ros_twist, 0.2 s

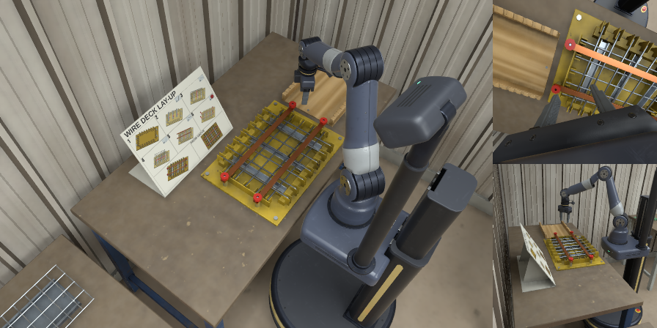R 434 -258 1041, 0 0 -100, -61 79 0, 60. Base. Camera -95 801 2220, 35 -46 -81, -80 -61 0

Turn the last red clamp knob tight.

finished: true
